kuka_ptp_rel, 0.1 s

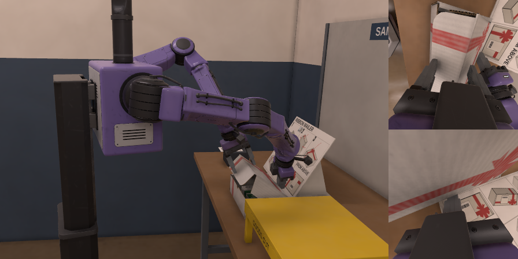R joints 83 12 62 54 104 45 34, 644 -31 70, 21 37 -91, 18 90 40, 0. L joints 116 9 44 106 64 46 -12, 500 16 152, 39 -10 -91, 89 -22 41, 68. Torso joints 825. Base. Camera -151 -1120 603, 36 90 -24, 93 -36 2

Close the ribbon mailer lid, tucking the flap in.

R: PTP_REL {A1 0.02, A2 0.05, A3 -0.01, A4 0.09, A5 -0.01, A6 -0.04, A7 0.04}
R: GRIP(0.5)
L: PTP_REL {A1 -0.49, A2 -0.26, A3 -0.22, A4 -0.41, A5 -0.96, A6 -0.12, A7 0.73}
L: GRIP(63.8)
